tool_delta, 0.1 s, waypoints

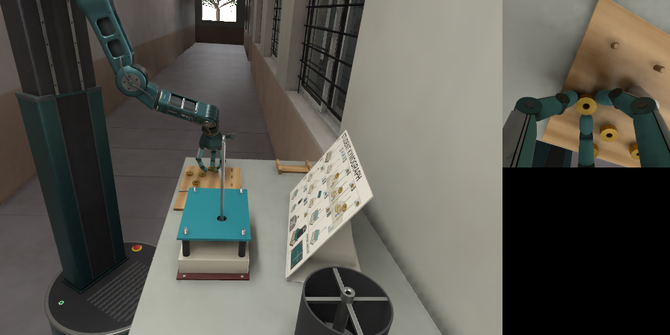R -122 561 1125, 0 100 0, -4 0 -100, 29, tips 0 -22 153, 20 12 152, -20 12 152. Base. Camera 586, 3 44 90, 100 -6 0

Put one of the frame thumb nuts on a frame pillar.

R501500500499500500480t500505500i497499500m503499500 B499500500
